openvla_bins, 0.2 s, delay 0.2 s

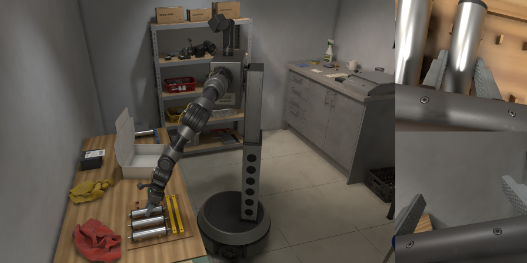R -184 -606 2198, -98 3 19, 16 -42 89, 110. L -238 377 1359, -38 88 27, -23 -37 90, 37. Base. Camera 964, -4 -89 -45

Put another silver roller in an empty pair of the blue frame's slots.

128 128 128 128 128 128 255 127 102 122 128 128 128 63 128 128 128
